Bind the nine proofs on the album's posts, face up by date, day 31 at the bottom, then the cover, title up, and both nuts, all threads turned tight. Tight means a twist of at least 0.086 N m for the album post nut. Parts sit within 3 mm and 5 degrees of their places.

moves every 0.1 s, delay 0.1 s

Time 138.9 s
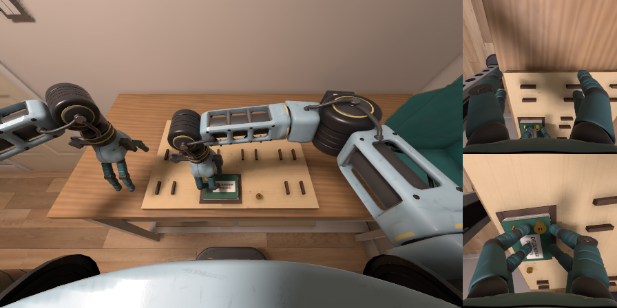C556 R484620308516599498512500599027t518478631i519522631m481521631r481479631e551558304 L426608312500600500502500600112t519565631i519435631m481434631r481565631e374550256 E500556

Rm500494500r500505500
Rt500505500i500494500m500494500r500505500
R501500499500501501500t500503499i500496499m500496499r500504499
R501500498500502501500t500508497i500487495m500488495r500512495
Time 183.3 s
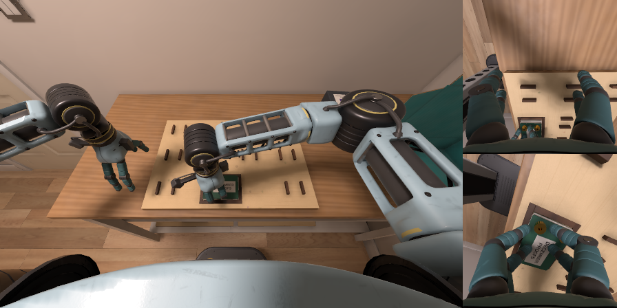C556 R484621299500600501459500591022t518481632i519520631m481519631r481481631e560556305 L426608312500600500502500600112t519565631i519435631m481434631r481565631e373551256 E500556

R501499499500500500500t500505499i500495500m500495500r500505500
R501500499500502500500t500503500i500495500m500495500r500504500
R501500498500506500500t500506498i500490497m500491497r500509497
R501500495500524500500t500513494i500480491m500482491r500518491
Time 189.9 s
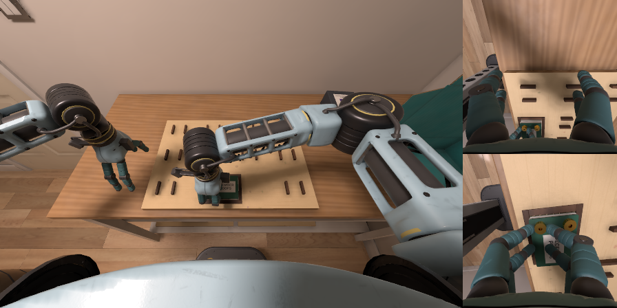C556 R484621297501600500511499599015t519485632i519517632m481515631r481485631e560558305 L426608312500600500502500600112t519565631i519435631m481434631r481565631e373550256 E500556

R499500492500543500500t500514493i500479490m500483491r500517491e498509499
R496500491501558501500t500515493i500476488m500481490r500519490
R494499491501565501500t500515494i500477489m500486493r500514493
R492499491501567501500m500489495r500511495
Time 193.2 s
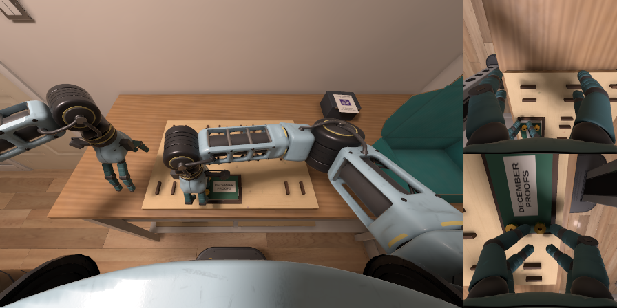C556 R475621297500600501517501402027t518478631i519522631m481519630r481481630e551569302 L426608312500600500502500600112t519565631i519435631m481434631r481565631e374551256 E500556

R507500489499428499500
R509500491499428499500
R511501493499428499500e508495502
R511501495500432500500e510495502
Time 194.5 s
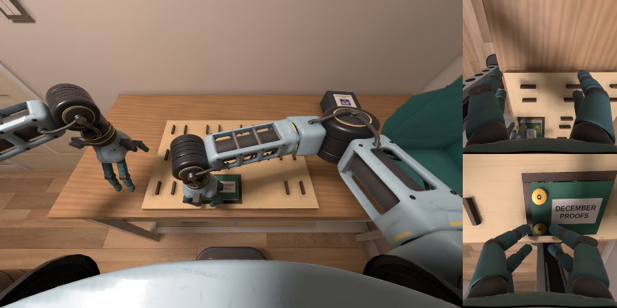C556 R479621293501600501600500498023t518480631i519520631m481520631r481481631e555564304 L426608312500600500502500600112t519565631i519435631m481434631r481565631e373551256 E500556

Rt500505500i500495500m500495500r500505500
R501499500500501500500t500505500i500495500m500495500r500505500
R500499499500502500500t500505500i500499500m500495500r500505500
Rt500500499m500495500r500505500
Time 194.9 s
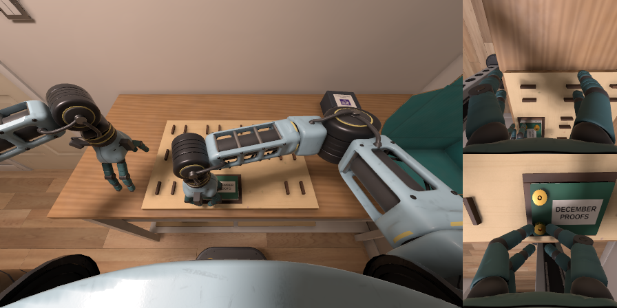C556 R479621293500600500600500498015t518485632i519516632m481514631r481486631e555565304 L426608312500600500502500600112t519565631i519435631m481434631r481565631e373551256 E500556

R501500499500499500500t500499499m500495500r500505500
Ri500499499m500495500r500505500
Rm500495500r500505500
Rm500495500r500505500
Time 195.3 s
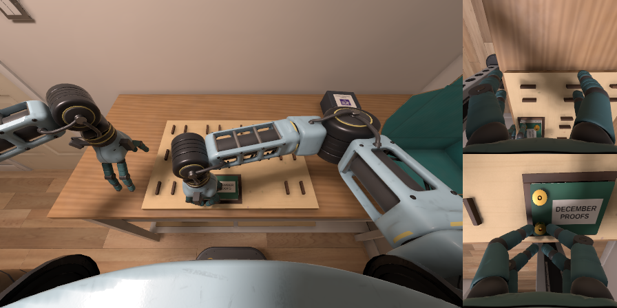C556 R479621293500600499600500499016t518484631i519517631m481509631r481492631e555565303 L426608312500600500502500600112t519565631i519435631m481434631r481565631e373551256 E500556

Rt500504499i500492497m500494497r500506497
Rt500513494i500478490m500482489r500518489
Rt500521490i500467482m500471480r500529480
Rt500522489i500466480m500469478r500531478
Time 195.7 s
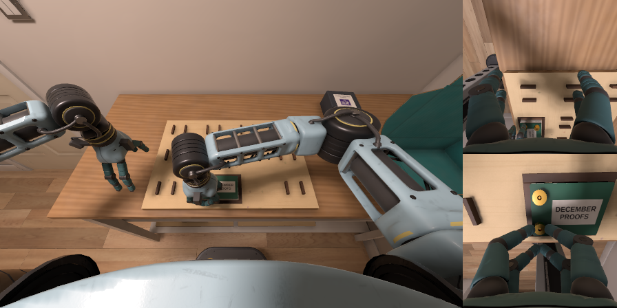C556 R479621293500600499600500499011t518486630i519514630m481505630r481495630e555565303 L426608312500600500502500600112t519565631i519435631m481434631r481565631e373551256 E500556

hold
R499499499500512500500
R495499500501534500500
R492499502501554500500
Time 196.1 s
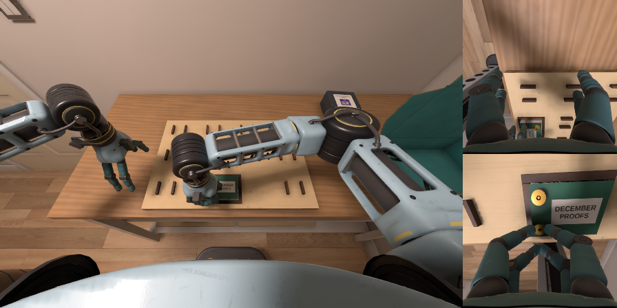C556 R479621293500600500599500486011t518487630i519514630m481505630r481495630e554565303 L426608312500600500502500600112t519565631i519435631m481434631r481565631e373551256 E500556

R491500503501565500500
R493500504500556500500
R496499502500535500500
R499499501
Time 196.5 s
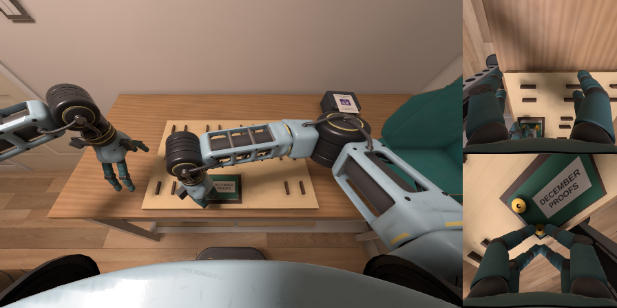C556 R476621294500600500571499430011t518487630i519514630m481505630r481495630e552567303 L426608312500600500502500600112t519565631i519435631m481434631r481565631e373551256 E500556

hold
hold
hold
R499499501500514500500
R498499502500525500500
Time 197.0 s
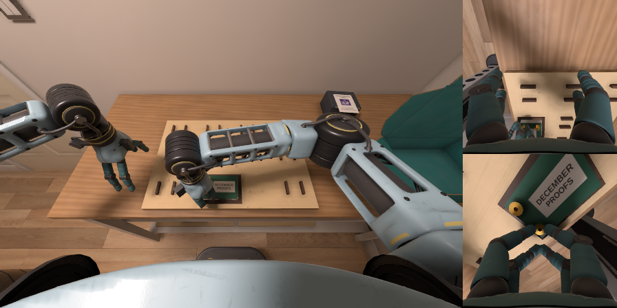C556 R476621295500600500568500427011t518487630i519514630m481505630r481495630e552568303 L426608312500600500502500600112t519565631i519435631m481434631r481565631e373551256 E500556

R498499502501524500500
R499499501501514500500
hold
hold
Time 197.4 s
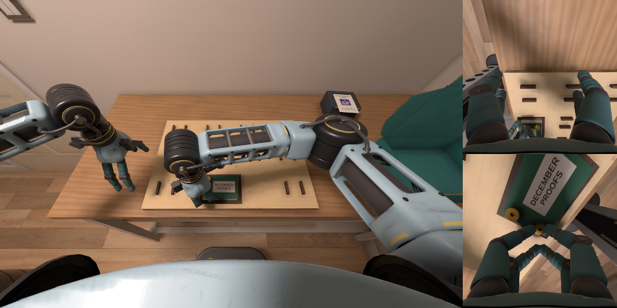C556 R475621295500600500549500413011t518487630i519514630m481505630r481495630e551568302 L426608312500600500502500600112t519565631i519435631m481434631r481565631e373551256 E500556

R501499499
hold
R500499500500504500500
R500499501500513500500
R500499501500516500500
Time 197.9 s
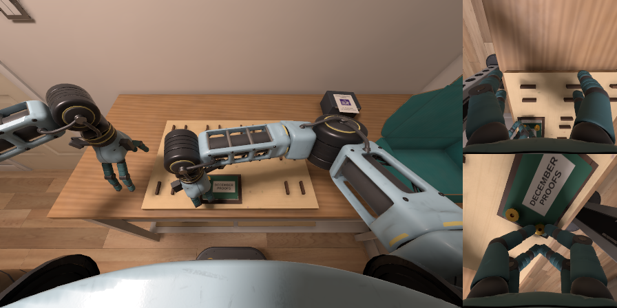C556 R475621296500600500547500412011t518487630i519514630m481505630r481495630e551568302 L426608312500600500502500600112t519565631i519435631m481434631r481565631e373551256 E500556

R500499501
hold
hold
hold
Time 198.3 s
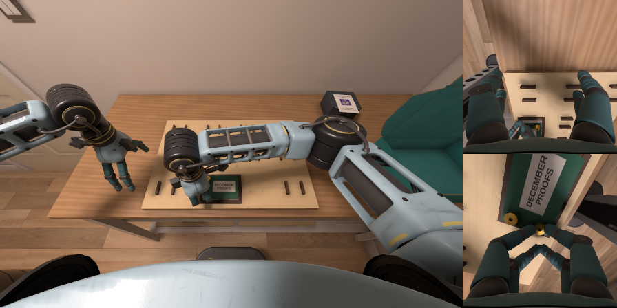C556 R475621296500600500536499407011t518487630i519514630m481505630r481495630e551569302 L426608312500600500502500600112t519565631i519435631m481434631r481565631e373551256 E500556

R500499500500508500500
R500499501500515500500
R500499501500515500500
hold
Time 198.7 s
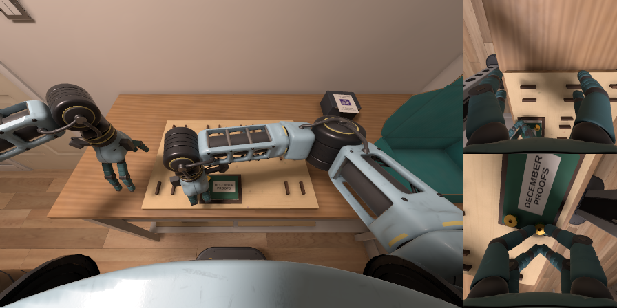C556 R475621297500600499524499403011t518487630i519514630m481505630r481495630e551569302 L426608312500600500502500600112t519565631i519435631m481434631r481565631e373551256 E500556

hold
hold
hold
R500499500501507500500
R500499501501514500500
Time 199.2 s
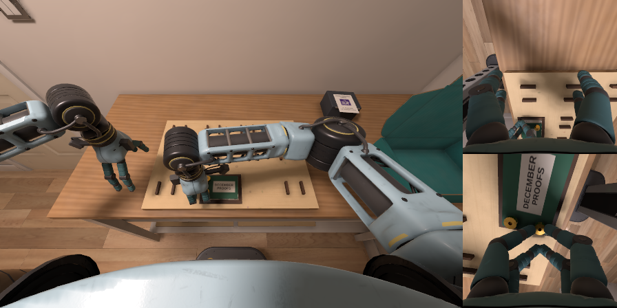C556 R475621297500600499522499402011t518487630i519514630m481505630r481495630e551569302 L426608312500600500502500600112t519565631i519435631m481434631r481565631e373551256 E500556

R500499501500514500500i499466479
hold
hold
hold
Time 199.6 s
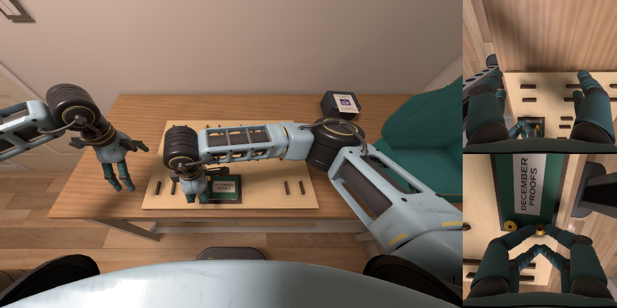C556 R475621297500600499509499400011t518487630i519514630m481505630r481495630e551570302 L426608312500600500502500600112t519565631i519435631m481434631r481565631e373551256 E500556

R501499499501501500500t501516493i499474486m500477485r500523485
Rt500506498i500490496m500491496r500509496
Rt500499500i500501500m500501500r500499500
R500499499500500500500t500497500i500503500m500503500r500497500
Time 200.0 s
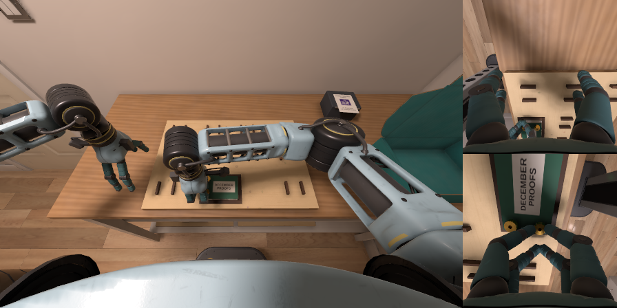C556 R475621297500600500508500400012t518486630i519515631m481506630r481495630e551570302 L426608312500600500502500600112t519565631i519435631m481434631r481565631e373551256 E500556

Rt500495500i500505500m500505500r500495500
R501498500500501500500t500490500i500509500m500514500r500486500
R501495499t501492500r500486500
R503490500500500501500t501497501i500503501m500511501r500489501
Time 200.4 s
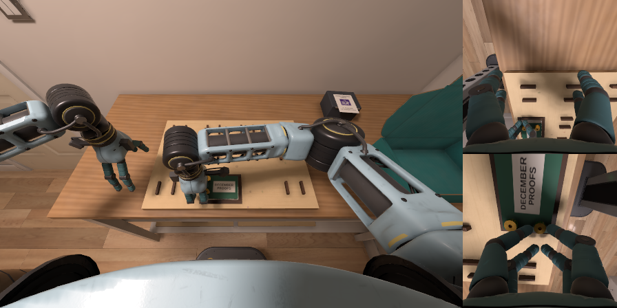C556 R475621297500600500508500400027t518478630i519521631m481514630r481486631e551570302 L426608312500600500502500600112t519565631i519435631m481434631r481565631e374551256 E500556

R512484503
R525479507500499500500i500499500
R541477512r500498500
R553476516m500501500
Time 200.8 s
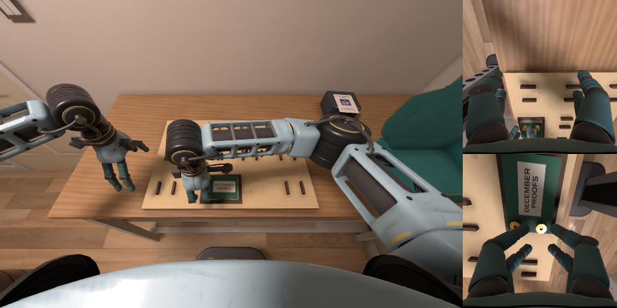C556 R479616299500600500509500400029t519477631i519523631m481522631r481479631e558567303 L426608312500600500502500600112t519565631i519435631m481434631r481565631e374551256 E500556

R561476519
R562476519
R554479517
R543483513e539483492
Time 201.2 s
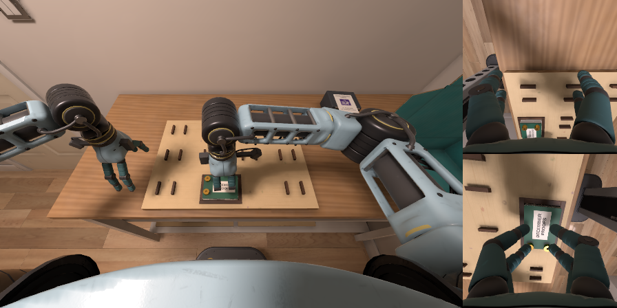C556 R498608305499600500509500400029t519477631i519523631m481522631r481477631e576563301 L426608312500600500502500600112t519565631i519435631m481434631r481565631e373551256 E500556

R529488509e527484494
R518493505
hold
R504499500
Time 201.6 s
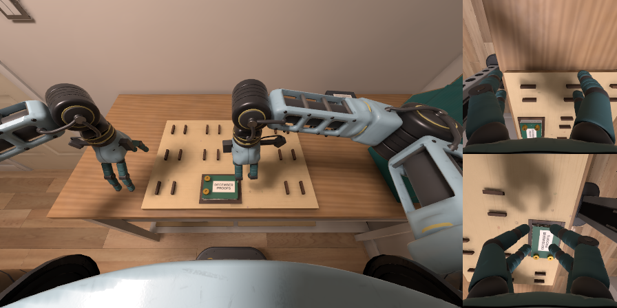C556 R508604308500600500509500400029t519477631i519523631m481522631r481477631e583559299 L425608312500600500502500600112t519565631i519435631m481434631r481565631e373551256 E500556

hold
hold
hold
R501499499
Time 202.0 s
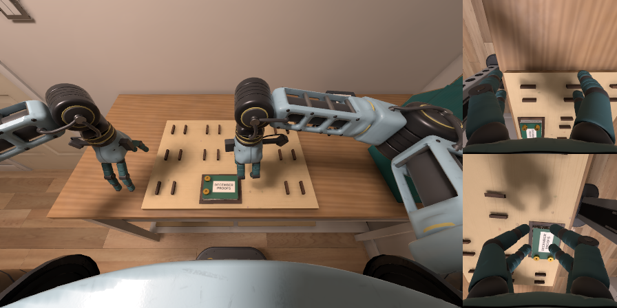C556 R508604308500600500509500400029t519477631i519523631m481522631r481477631e583559299 L425608312500600500502500600112t519565631i519435631m481434631r481565631e373550256 E500556

hold
hold
hold
hold
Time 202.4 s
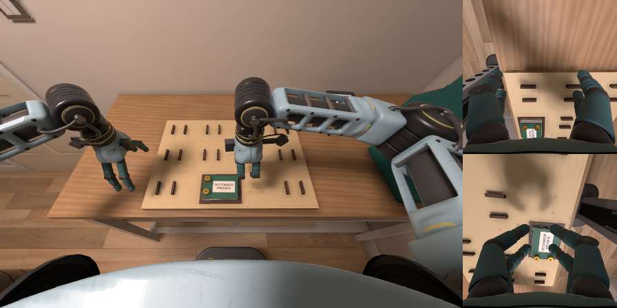C556 R508604308500600500509500400029t519477631i519523631m481522631r481477631e583559299 L425608312500600500502500600112t519565631i519435631m481434631r481565631e373550256 E500556

done
